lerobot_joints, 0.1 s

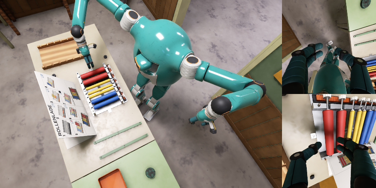R joints 116 109 -116 129 -70 53 141, 354 -311 111, 13 35 -93, 31 87 38, 39, tips 0 -28 146, 12 28 147, -12 28 147. L joints 112 124 -71 119 -60 110 -15, 254 448 310, 1 0 -100, 76 -65 1, 32, tips 0 25 145, 12 -24 147, -12 -24 147. Torso joints 468. Base. Camera 656 359 1147, -34 -24 -91, -68 73 7
{"right_j1.pos": 116.4, "right_j2.pos": 108.9, "right_j3.pos": -116.0, "right_j4.pos": 128.6, "right_j5.pos": -69.6, "right_j6.pos": 52.6, "right_j7.pos": 140.8, "right_grip.pos": 31, "right_thumb_x.pos": 0.0, "right_thumb_y.pos": -28.2, "right_thumb_z.pos": 145.7, "right_index_x.pos": 11.5, "right_index_y.pos": 27.8, "right_index_z.pos": 147.0, "right_middle_x.pos": -11.5, "right_middle_y.pos": 27.8, "right_middle_z.pos": 147.2, "left_j1.pos": 111.7, "left_j2.pos": 124.2, "left_j3.pos": -70.5, "left_j4.pos": 119.2, "left_j5.pos": -60.4, "left_j6.pos": 110.0, "left_j7.pos": -15.4, "left_grip.pos": 25, "left_thumb_x.pos": 0.0, "left_thumb_y.pos": 24.9, "left_thumb_z.pos": 145.3, "left_index_x.pos": 11.5, "left_index_y.pos": -23.9, "left_index_z.pos": 146.9, "left_middle_x.pos": -11.5, "left_middle_y.pos": -23.9, "left_middle_z.pos": 146.9, "t1.pos": 467.8, "forward.pos": 0.0, "left.pos": 0.0, "turn_left.pos": 0.0}

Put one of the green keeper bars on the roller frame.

{"right_j1.pos": 116.7, "right_j2.pos": 109.2, "right_j3.pos": -115.6, "right_j4.pos": 128.4, "right_j5.pos": -69.1, "right_j6.pos": 53.3, "right_j7.pos": 140.5, "right_grip.pos": 31, "right_thumb_x.pos": 0.0, "right_thumb_y.pos": -27.7, "right_thumb_z.pos": 145.7, "right_index_x.pos": 11.5, "right_index_y.pos": 27.3, "right_index_z.pos": 146.8, "right_middle_x.pos": -11.5, "right_middle_y.pos": 27.3, "right_middle_z.pos": 147.0, "left_j1.pos": 111.7, "left_j2.pos": 124.2, "left_j3.pos": -70.5, "left_j4.pos": 119.2, "left_j5.pos": -60.4, "left_j6.pos": 110.0, "left_j7.pos": -15.3, "left_grip.pos": 25, "left_thumb_x.pos": 0.0, "left_thumb_y.pos": 24.7, "left_thumb_z.pos": 145.5, "left_index_x.pos": 11.5, "left_index_y.pos": -23.5, "left_index_z.pos": 147.0, "left_middle_x.pos": -11.5, "left_middle_y.pos": -23.5, "left_middle_z.pos": 147.0, "t1.pos": 467.8, "forward.pos": 0.0, "left.pos": -0.1, "turn_left.pos": 0.0}
